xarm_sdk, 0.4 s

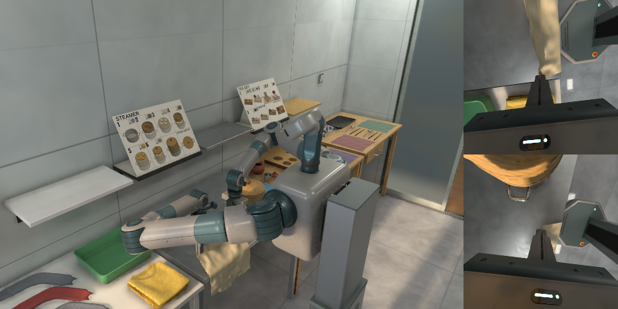R 469 -104 96, -1 0 -100, -100 0 1, 2. L 469 141 96, -1 0 -100, -100 0 1, 2. Base. Camera -455 1052 1126, 58 -71 -40, -77 -64 1
right.set_servo_cartesian([469.4, -103.9, 96.0, 179.5, -0.1, -90.2])
right.set_gripper_position(15)
left.set_servo_cartesian([468.6, 140.8, 95.7, 179.6, 0.2, -90.0])
left.set_gripper_position(15)
base.move(0.0, 0.0, 0.0)

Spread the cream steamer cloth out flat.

right.set_servo_cartesian([524.3, -103.6, 83.1, 179.8, -0.1, -90.1])
right.set_gripper_position(26)
left.set_servo_cartesian([523.6, 140.9, 82.9, 179.9, 0.1, -90.0])
left.set_gripper_position(32)
base.move(0.0, 0.2, 0.0)
